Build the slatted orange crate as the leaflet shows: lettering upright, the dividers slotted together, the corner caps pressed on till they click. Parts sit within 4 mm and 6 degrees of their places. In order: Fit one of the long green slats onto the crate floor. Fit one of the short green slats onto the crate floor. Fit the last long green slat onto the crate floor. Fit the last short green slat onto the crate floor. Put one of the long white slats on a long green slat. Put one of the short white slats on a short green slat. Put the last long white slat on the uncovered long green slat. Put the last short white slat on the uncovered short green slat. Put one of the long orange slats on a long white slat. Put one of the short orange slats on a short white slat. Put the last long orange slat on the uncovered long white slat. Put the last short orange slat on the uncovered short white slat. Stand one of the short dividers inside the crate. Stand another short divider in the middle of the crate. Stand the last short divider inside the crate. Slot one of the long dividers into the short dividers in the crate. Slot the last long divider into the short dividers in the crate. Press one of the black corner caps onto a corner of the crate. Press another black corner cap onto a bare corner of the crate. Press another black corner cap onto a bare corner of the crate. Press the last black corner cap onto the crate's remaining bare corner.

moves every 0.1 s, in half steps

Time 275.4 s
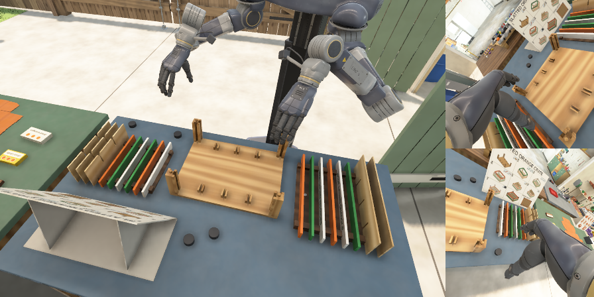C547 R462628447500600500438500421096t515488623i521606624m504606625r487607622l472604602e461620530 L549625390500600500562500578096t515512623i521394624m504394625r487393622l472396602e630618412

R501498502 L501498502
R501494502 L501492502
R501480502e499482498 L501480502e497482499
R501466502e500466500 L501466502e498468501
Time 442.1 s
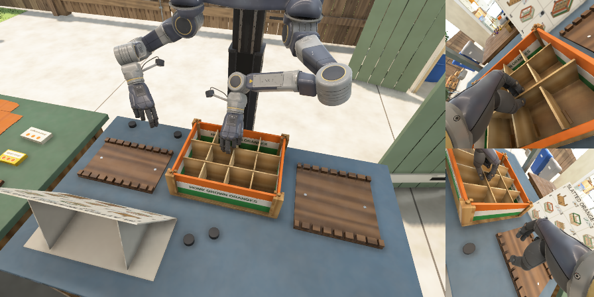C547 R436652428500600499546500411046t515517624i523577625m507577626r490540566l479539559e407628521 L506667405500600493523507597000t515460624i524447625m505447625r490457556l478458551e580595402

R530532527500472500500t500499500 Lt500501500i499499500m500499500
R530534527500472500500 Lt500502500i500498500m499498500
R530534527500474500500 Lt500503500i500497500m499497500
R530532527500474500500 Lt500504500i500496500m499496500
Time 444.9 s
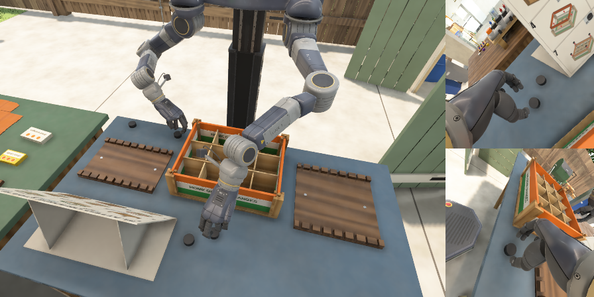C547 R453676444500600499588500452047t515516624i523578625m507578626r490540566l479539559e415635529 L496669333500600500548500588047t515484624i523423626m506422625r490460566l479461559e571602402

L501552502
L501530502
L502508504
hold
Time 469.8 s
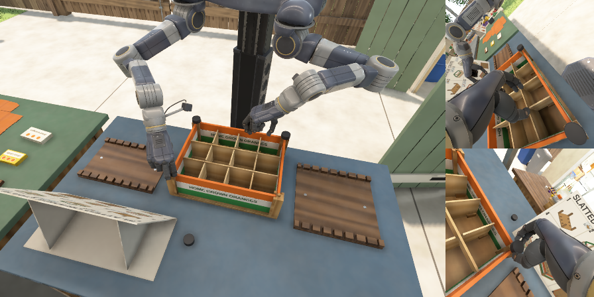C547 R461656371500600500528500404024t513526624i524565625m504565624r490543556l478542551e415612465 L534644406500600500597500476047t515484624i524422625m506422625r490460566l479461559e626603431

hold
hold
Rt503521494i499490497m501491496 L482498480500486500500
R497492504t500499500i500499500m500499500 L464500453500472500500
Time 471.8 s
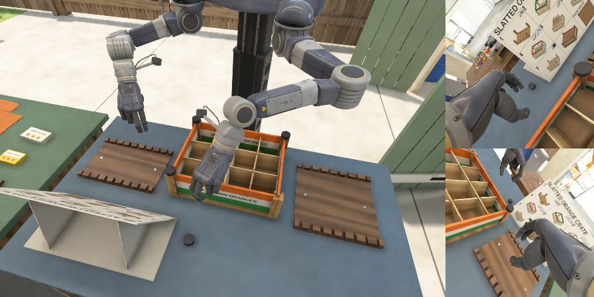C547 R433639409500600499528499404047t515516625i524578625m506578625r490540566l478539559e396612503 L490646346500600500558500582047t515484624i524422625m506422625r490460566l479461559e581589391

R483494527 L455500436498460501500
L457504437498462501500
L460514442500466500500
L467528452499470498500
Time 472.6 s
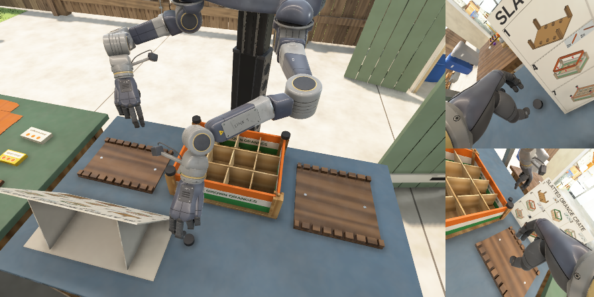C547 R430638413500600500528500404047t515516625i524578625m506578625r490540566l478539559e396611507 L477657328500600500524500597047t515484624i524422625m506422625r490460566l479461559e555596388

L501562502e487532505
L501562502e488536507
L501556502e488530507
L502548504
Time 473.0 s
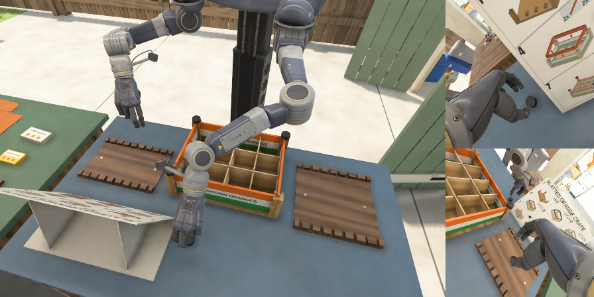C547 R430638413500600500528500404047t515516625i524578625m506578625r490540566l478539559e396611507 L477672328500600500524500597047t515484624i524422625m506422625r490460566l479461559e553603389

L502526504
L503506501
hold
hold
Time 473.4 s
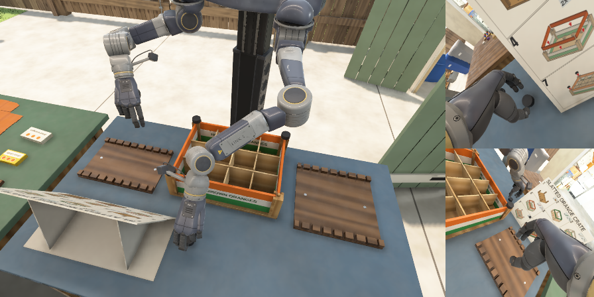C547 R430638413500600500528500404047t515516625i524578625m506578625r490540566l478539559e396611507 L477676328500600500524500597047t515484624i524422625m506422625r490460566l479461559e552605390

L503512501
L504524500
L504524500
L503520501
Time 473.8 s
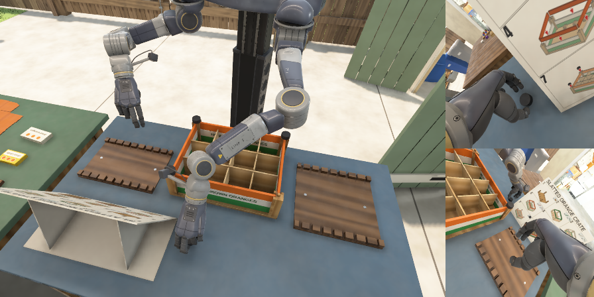C547 R430638413500600500528500404047t515516625i524578625m506578625r490540566l478539559e396611507 L477680327500600500524500597047t515484624i524422625m506422625r490460566l479461559e551607390

L501520502
L501518502t500496500i500504500m500504500
L501512502t500495500i500505500m500505500
Lm500505500
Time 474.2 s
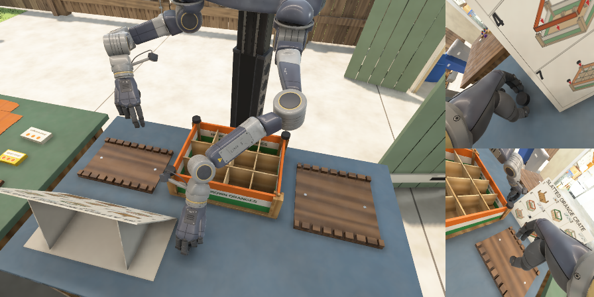C547 R430638413500600500528500404047t515516625i524578625m506578625r490540566l478539559e396611507 L477684327500600500524500597040t515481624i524426625m506426625r490460566l479461559e550609391

Lt500496500i500505500m500505500
Li500504500m500505500
Lt499497500i500504500m500505500
Lt499497500i500504500m500505500
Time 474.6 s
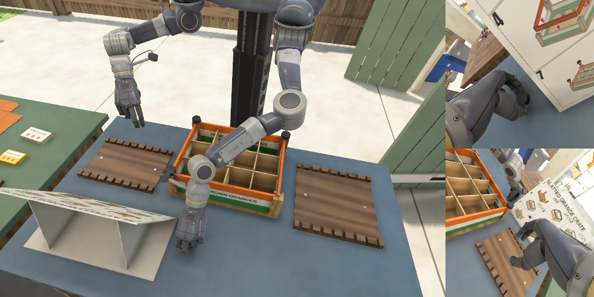C547 R430638413500600500528500404047t515516625i524578625m506578625r490540566l478539559e396611507 L477684327500600500524500597032t515478624i524431625m506432625r490460566l479461559e550609391

Lt500497500i500504500m500505500
Lt500501500i500504500m501500500
Li500505500m500499500
L501496502t500492498i499503499m500504498
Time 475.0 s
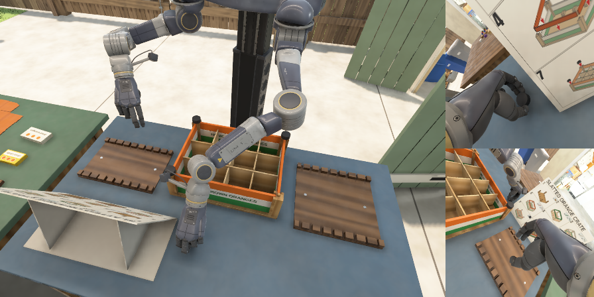C547 R430638413500600500528500404047t515516625i524578625m506578625r490540566l478539559e396611507 L477684327500600500524500597031t515479624i524435626m506432626r490460566l479461559e550609391

L502478504t502476494i498508497m499512496r500500497l500499498
L502454504t503474493i498509497m500512496l501500497e504474491
L503426501t503474493i498511497m500512496r500500497e510458488
L501406502t503473491i498513496m500514494r500500497l501499498e510454488
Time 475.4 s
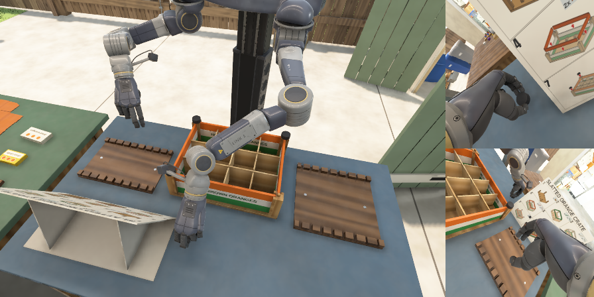C547 R430638413500600500528500404047t515516625i524578625m506578625r490540566l478539559e396611507 L477672327500600500524500597026t515475624i523434625m507434625r490460563l479461556e552604389

L501396502t502473491r500500497l500500498e511452492
L505396504500502500500t502471490i498515495m499515493l500500498e511450492
R501500502 L520402508500508500500m499516493r500500497l500500498
L537416514500516500500t503468488i498516495m499517493l500499498
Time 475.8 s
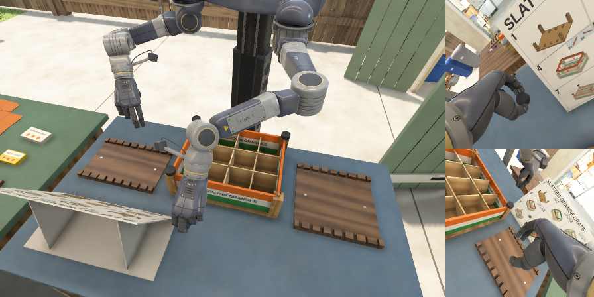C547 R430638413500600500528500404047t515516625i524578625m506578625r490540566l478539559e396612507 L480650328500600499528501596026t515475624i523434625m506434625r490460559l479460554e558593388

L562448523502528499500t503465486i498518494m499518492r500499497l500499498
L582482531502536499500t503464485l500499498e602498514
L592496533501540502500e610504523
L593500534501540502500m500519492r499499499l500499499
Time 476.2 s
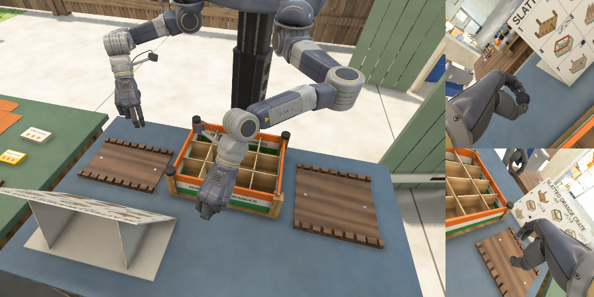C547 R430638413500600500528500404047t515516625i524578625m506578625r490540566l478539559e396612507 L498646334500600500553500585025t515474624i524434625m505434625r490459557l478459552e580590390

L590500534500540500500
L589500534502540499500
L589500534502540499500r500499499
L590500534502540499500e570522551
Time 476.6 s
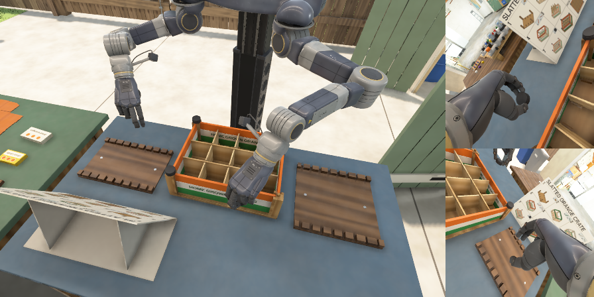C547 R430638413500600500528500404047t515516625i524578625m506578625r490540566l478539559e396612507 L517646341500600500576500566025t515474624i524434625m506434625r490458556l478458551e601596400

L590500534500542500500e558524549
L590500534500542500500e551526550
L590500534500540500500
L585500532502538499500
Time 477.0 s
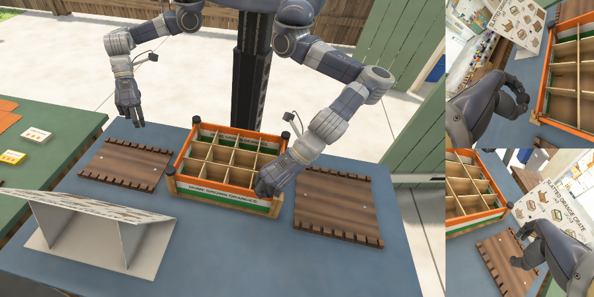C547 R431638413500600500528500404047t515516625i524578625m506578625r490540566l478539559e396612507 L537646348499600500592501540025t515474624i524434625m506434625r490458556l478458551e613601412

L565516524502530499500
L542528516499520498500
L519520510501510497500
L505506504
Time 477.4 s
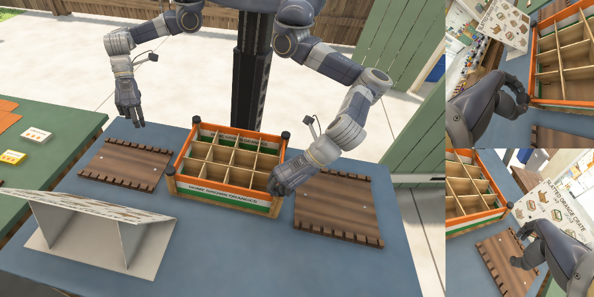C547 R431638413500600500528500404047t515516625i524578625m506578625r490540566l478539559e396612507 L545650351500600500596500528025t515474624i524434625m506434625r490458556l478458551e617606417

hold
L499498503500500500500
L499500503
L498506501
L498514501
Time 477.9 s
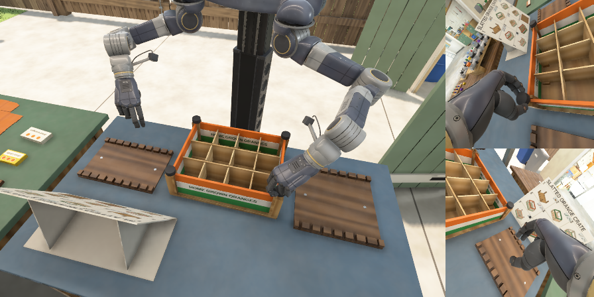C547 R430638413500600500528500404047t515516625i524578625m506578625r490540566l478539559e396611507 L545651351500600500596500528025t515474624i524434625m506434625r490458556l478458551e616606417

L498516501
L501514502
L501514502e500500500
L499516503
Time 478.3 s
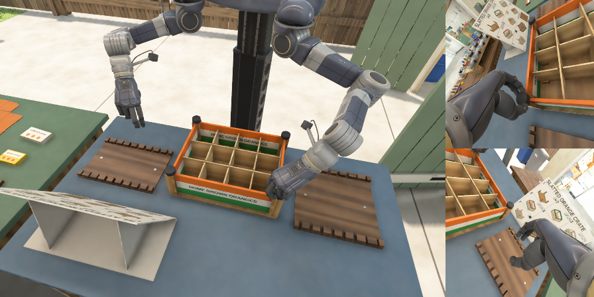C547 R430638413500600500528500404047t515516625i524578625m506578625r490540566l478539559e396612507 L545654351500600500596500528025t515474624i524434625m506434625r490458556l478458551e616608417

L499516503
L501524502
L501530502
L501534502
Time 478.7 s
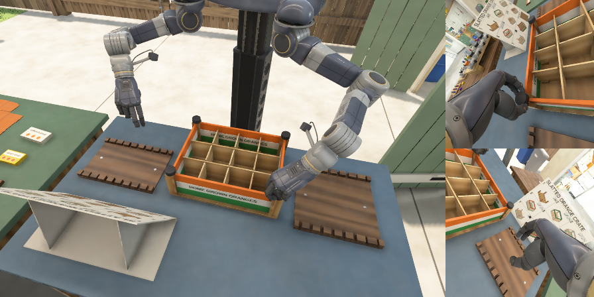C547 R430638413500600499528499404047t515516625i524578625m506578625r490540566l478539559e396611507 L545656351499600499596501528024t515474624i524435625m506435624r490458556l478458551e616609417

L502534504
L504528503
L504518503
L504508503
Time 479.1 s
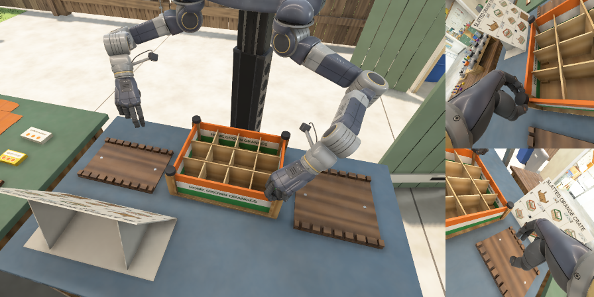C547 R430638413500600499528499404047t515516625i524578625m506578625r490540566l478539559e396612506 L544656351499600499596501528024t514475624i524436624m506436624r490458556l478458551e616609417

L504498503
L504488503
L504488503
hold
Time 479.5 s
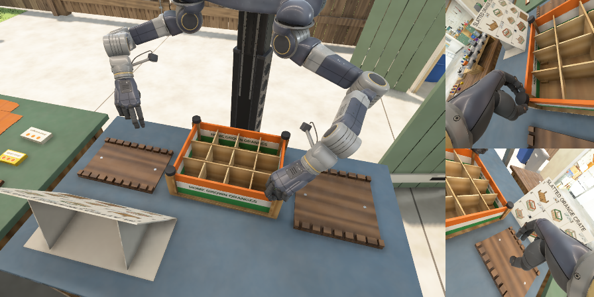C547 R430638412500600500528500404047t515516625i524578625m506578625r490540566l478539559e396612507 L545656351500600501596500528025t515475624i524436625m506435625r490458556l478458551e616609417

L501490502497500499500
L501490502
Lt503472491i498513496m500514494
L501490502500500500500t501490498i499504499m500505498
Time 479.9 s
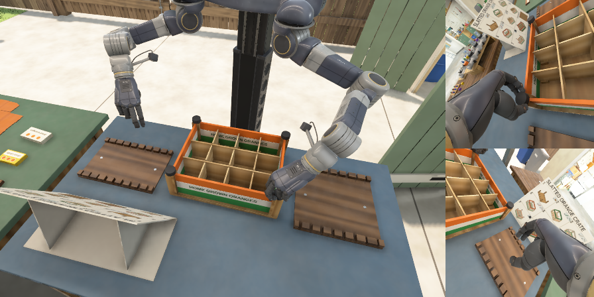C547 R430638413500600500528500404047t515516625i524578625m506578625r490540566l478539559e396611507 L545656351500600500596500528025t515475624i524435625m506435625r490458556l478458551e616609418

L501492502t500501500i500499500m500499500
Lt499502500i500498500m500498500
Lt499503500i500497500m500497500
Lt500503500i500497500m500497500
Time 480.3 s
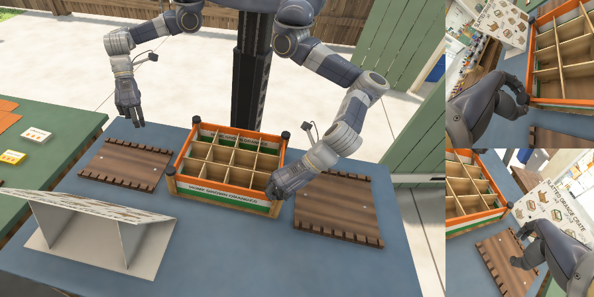C547 R430638413500600500528500404047t515516625i524578625m506578625r490540566l478539559e396611507 L545655351500600500596500528031t515478624i525432625m506432625r490458556l478458551e616609418

Lt500509500i499489500m500489500r500500503l500501501
Lt500507500i499490500m500491500r500501504l501502505
Lt500504500i499493500r500500505l500501504
Lr500500504l500501503
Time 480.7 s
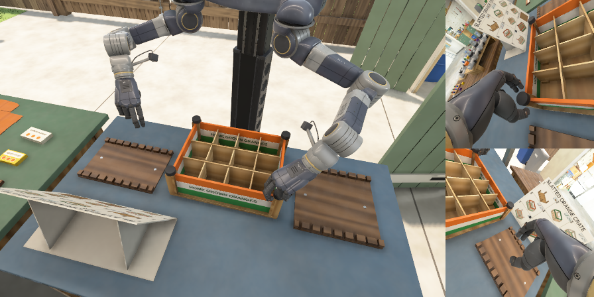C547 R431638413500600500528500404047t515516625i524578625m506578625r490540566l478539559e396612507 L545655351500600500596500528048t514485624i524422625m506422625r490458560l478460555e616609417

Lr500500504l500500502
Lr500500502
Lr500500502l501500502
Lr500500502
L501494502l500500502
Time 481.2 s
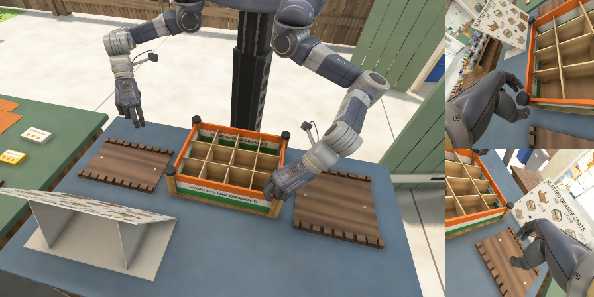C547 R430638413500600500528500404047t515516625i524578625m506578625r490540566l478539559e396612507 L545655351500600500596500528048t515485624i524422625m506422625r490458564l479460558e616609417

L508468502r500501501e505476497
L522440502l500500501
L553440501r500501501
L581454500r500501501
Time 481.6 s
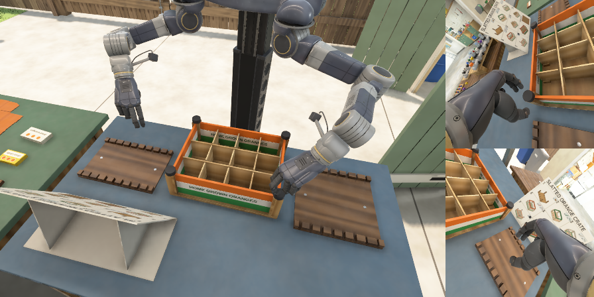C547 R430638413500600500528500404047t515516625i524578625m506578625r490540566l478539559e396611507 L551645350500600500596500528048t515485624i524422625m506422625r490459565l478460559e619603419

L596466497l501501501e520484525
L596472497e518480520
L580478498
L559484500
